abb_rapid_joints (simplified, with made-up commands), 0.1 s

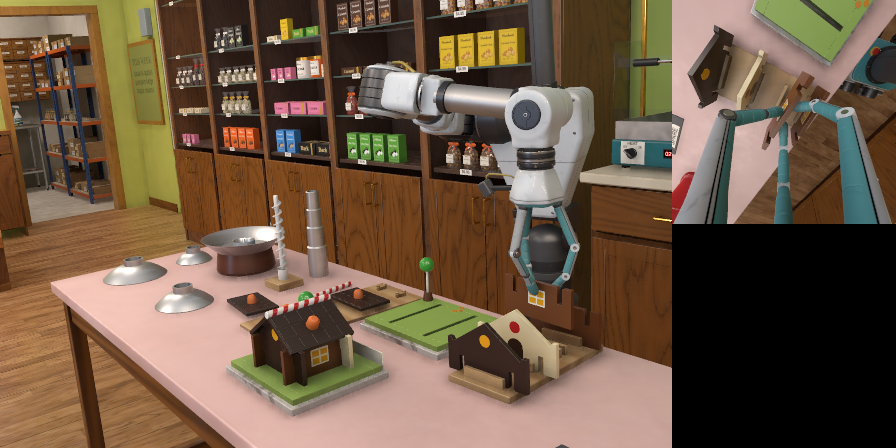R joints 110 -2 -97 90 104 -82 -74, 523 199 122, 0 0 -100, -97 26 0, 19, tips 0 -7 198, 18 10 199, -17 9 199. Torso joints 277. Base. Camera 1569 654 502, -75 -63 -22, -63 77 -8
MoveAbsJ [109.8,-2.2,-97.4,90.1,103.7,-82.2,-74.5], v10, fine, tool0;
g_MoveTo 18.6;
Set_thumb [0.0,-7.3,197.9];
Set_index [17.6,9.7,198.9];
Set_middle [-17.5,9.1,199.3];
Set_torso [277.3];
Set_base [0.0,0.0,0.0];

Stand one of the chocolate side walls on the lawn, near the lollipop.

MoveAbsJ [114.0,4.1,-97.6,97.5,106.4,-81.7,-59.9], v300, fine, tool0;
g_MoveTo 4.1;
Set_thumb [0.0,-1.0,195.7];
Set_index [17.4,4.5,198.0];
Set_middle [-16.3,3.1,198.0];
Set_base [0.0,-0.1,0.0];
